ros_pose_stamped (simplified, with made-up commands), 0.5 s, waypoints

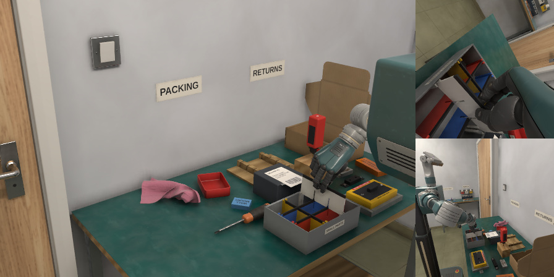R 367 -77 120, 31 6 -95, -20 98 0, 0, tips 16 40 124, 21 54 125, 5 53 124, -10 40 66, -21 39 59. Base. Camera -396 777 721, 78 -49 -38, -53 -85 0
pose: {position: {x: 0.3675, y: -0.0767, z: 0.1202}, orientation: {x: -0.099, y: 0.982, z: 0.016, w: 0.158}}
gripper: {position: 0.0000}
thumb: {thumb_x: 0.0157, thumb_y: 0.0405, thumb_z: 0.1241}
index: {index_x: 0.0211, index_y: 0.0544, index_z: 0.1251}
middle: {middle_x: 0.0046, middle_y: 0.0531, middle_z: 0.1237}
ring: {ring_x: -0.0101, ring_y: 0.0401, ring_z: 0.0660}
little: {little_x: -0.0212, little_y: 0.0390, little_z: 0.0595}
base: {forward: 0.0000, left: 0.0000, turn_left: 0.000}

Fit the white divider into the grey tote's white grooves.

pose: {position: {x: 0.3682, y: -0.0764, z: 0.1060}, orientation: {x: -0.099, y: 0.984, z: 0.016, w: 0.145}}
thumb: {thumb_x: 0.0160, thumb_y: 0.0505, thumb_z: 0.1207}
index: {index_x: 0.0203, index_y: 0.0464, index_z: 0.1220}
middle: {middle_x: 0.0048, middle_y: 0.0474, middle_z: 0.1206}
ring: {ring_x: -0.0104, ring_y: 0.0400, ring_z: 0.0665}
little: {little_x: -0.0208, little_y: 0.0390, little_z: 0.0593}
